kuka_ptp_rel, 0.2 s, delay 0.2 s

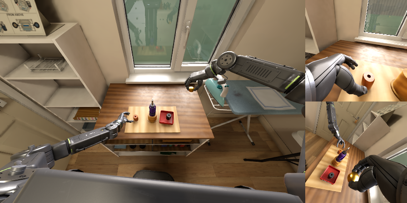R joints 94 49 -101 86 120 -54 -49, 557 -177 351, 0 0 -100, 26 97 0, 22, tips 12 21 104, 20 55 105, 5 56 105, -8 36 47, -18 35 42. L joints 18 48 -64 93 -27 -33 148, 495 204 78, 41 -58 -71, -82 -58 0, 58, tips 12 -4 104, 19 -76 106, 5 -74 105, -8 -34 56, -18 -33 50. Torso joints 878. Base. Head 5 52. Camera 128 6 762, 61 5 -79, 8 -100 0

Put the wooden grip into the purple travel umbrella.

R: PTP_REL {A1 0.03, A2 0.04, A3 -0.02, A4 0.12, A5 -0.05, A6 0.04, A7 0.08}
R: GRIP(6.8)
L: PTP_REL {A1 0.45, A2 -2.33, A3 -0.08, A4 -3.07, A5 -1.33, A6 0.79, A7 0.65}
L: GRIP(44.8)
L: SET_thumb({thumb_x 0.1, thumb_y -2.9, thumb_z 0.0})
L: SET_index({index_x 0.0, index_y 1.2, index_z 0.0})
L: SET_middle({middle_x 0.0, middle_y 3.0, middle_z 0.0})
